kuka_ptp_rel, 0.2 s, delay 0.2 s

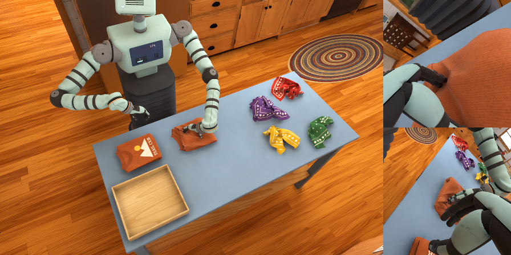R joints 46 69 -38 126 113 -75 3, 377 -160 1002, -1 0 -100, 21 98 0, 33, tips 12 16 104, 18 62 105, 3 63 105. L joints 71 23 -64 44 143 -112 -76, 505 91 862, 0 0 -100, 79 61 0, 81, tips 13 11 103, 18 -89 104, 3 -90 105. Torso joints 283. Base. Camera 1210 -296 2098, -50 27 -82, 43 90 3

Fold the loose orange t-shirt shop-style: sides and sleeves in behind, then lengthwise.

R: GRIP(33.6)
L: PTP_REL {A1 -0.14, A2 -0.06, A3 0.02, A4 -0.10, A5 -0.16, A6 0.10, A7 -0.18}
